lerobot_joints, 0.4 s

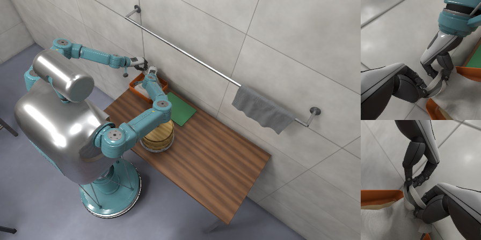R joints 76 7 -101 66 19 -33 75, 619 60 103, 31 17 -94, 82 45 35, 0, tips 17 41 123, 21 55 125, 4 54 125. L joints 75 39 -94 94 18 -39 72, 606 127 137, 33 -12 -94, -88 31 -35, 0, tips 14 -44 123, 21 -55 125, 4 -55 124. Torso joints 367. Base. Camera -149 -666 1372, 42 27 -87, 61 -79 6
{"right_j1.pos": 76.5, "right_j2.pos": 7.4, "right_j3.pos": -101.1, "right_j4.pos": 66.2, "right_j5.pos": 18.7, "right_j6.pos": -32.9, "right_j7.pos": 74.5, "right_grip.pos": 0, "right_thumb_x.pos": 16.9, "right_thumb_y.pos": 41.1, "right_thumb_z.pos": 122.8, "right_index_x.pos": 20.7, "right_index_y.pos": 55.2, "right_index_z.pos": 124.8, "right_middle_x.pos": 4.1, "right_middle_y.pos": 53.9, "right_middle_z.pos": 124.7, "left_j1.pos": 75.4, "left_j2.pos": 39.0, "left_j3.pos": -93.8, "left_j4.pos": 93.9, "left_j5.pos": 17.5, "left_j6.pos": -38.7, "left_j7.pos": 71.8, "left_grip.pos": 0, "left_thumb_x.pos": 14.3, "left_thumb_y.pos": -43.7, "left_thumb_z.pos": 122.7, "left_index_x.pos": 21.2, "left_index_y.pos": -55.1, "left_index_z.pos": 124.8, "left_middle_x.pos": 3.8, "left_middle_y.pos": -54.6, "left_middle_z.pos": 124.2, "t1.pos": 367.3, "forward.pos": 0.0, "left.pos": 0.0, "turn_left.pos": 0.0}

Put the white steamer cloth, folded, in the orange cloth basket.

{"right_j1.pos": 79.5, "right_j2.pos": 4.1, "right_j3.pos": -104.8, "right_j4.pos": 64.1, "right_j5.pos": 35.2, "right_j6.pos": -37.4, "right_j7.pos": 67.0, "right_grip.pos": 0, "right_thumb_x.pos": 17.3, "right_thumb_y.pos": 56.0, "right_thumb_z.pos": 116.8, "right_index_x.pos": 19.7, "right_index_y.pos": 44.2, "right_index_z.pos": 120.5, "right_middle_x.pos": 4.5, "right_middle_y.pos": 49.9, "right_middle_z.pos": 122.7, "left_j1.pos": 77.7, "left_j2.pos": 37.4, "left_j3.pos": -97.3, "left_j4.pos": 94.1, "left_j5.pos": 28.5, "left_j6.pos": -43.7, "left_j7.pos": 67.5, "left_grip.pos": 0, "left_thumb_x.pos": 16.7, "left_thumb_y.pos": -58.2, "left_thumb_z.pos": 116.7, "left_index_x.pos": 20.3, "left_index_y.pos": -43.1, "left_index_z.pos": 119.8, "left_middle_x.pos": 4.1, "left_middle_y.pos": -51.3, "left_middle_z.pos": 122.8, "t1.pos": 367.2, "forward.pos": 0.0, "left.pos": -0.3, "turn_left.pos": 0.0}
